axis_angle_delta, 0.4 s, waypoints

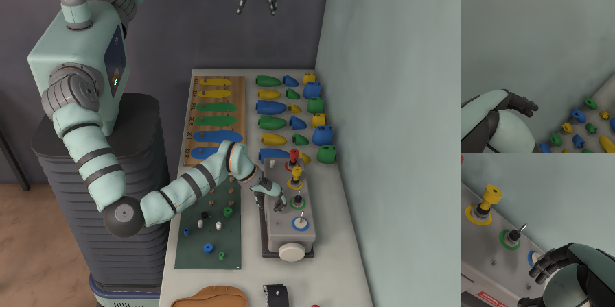R 506 -307 1006, 1 -1 -100, 98 -20 1, 28, tips 13 19 104, 20 60 105, 6 60 105. L 470 142 1348, 0 0 -100, -100 0 0, 81, tips 13 10 103, 18 -89 104, 3 -90 105. Base. Camera 411 -997 1873, -1 72 -70, 100 1 0

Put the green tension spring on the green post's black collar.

right position: -11.8 -6.4 -9.0; rotation: 0.01 0.01 1.00 23.9; gripper: 2.8; thumb: 0.0 0.0 0.0; index: 0.0 0.0 0.0; middle: 0.0 0.0 0.0
left position: 0.1 0.0 0.0
base: 0.0 0.0 0.0
